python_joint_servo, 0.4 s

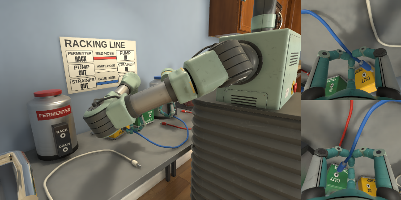R joints 75 21 -83 101 -142 115 126, 471 -56 76, 0 0 -100, -6 100 0, 7, tips 0 -12 132, 9 6 131, -9 7 131. L joints 58 42 -59 112 120 -134 24, 453 223 75, 0 0 -100, -6 100 0, 5, tips 0 12 132, 3 -8 129, -11 -4 131. Torso joints 305. Base. Camera -141 667 410, 71 -67 -24, -69 -72 -4
right.servo_j([1.310, 0.373, -1.448, 1.758, -2.478, 2.013, 2.204])
right.gripper.move(0.007)
right.move_thumb(0.000, -0.012, 0.132)
right.move_index(0.009, 0.006, 0.131)
right.move_middle(-0.009, 0.007, 0.131)
left.servo_j([1.006, 0.736, -1.026, 1.958, 2.098, -2.343, 0.415])
left.gripper.move(0.005)
left.move_thumb(0.000, 0.012, 0.132)
left.move_index(0.003, -0.008, 0.129)
left.move_middle(-0.011, -0.004, 0.131)
torso.move(0.305)
base.move(0.000, 0.000, 0.000)

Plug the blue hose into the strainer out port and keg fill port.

right.servo_j([1.302, 0.403, -1.445, 1.781, -2.472, 2.014, 2.205])
right.gripper.move(0.000)
right.move_thumb(0.000, 0.000, 0.122)
right.move_index(-0.006, -0.003, 0.119)
right.move_middle(0.006, -0.004, 0.118)
left.servo_j([1.016, 0.700, -1.039, 1.941, 2.110, -2.362, 0.421])
left.gripper.move(0.000)
left.move_thumb(0.000, 0.000, 0.123)
left.move_index(-0.006, 0.003, 0.119)
left.move_middle(0.006, 0.004, 0.118)
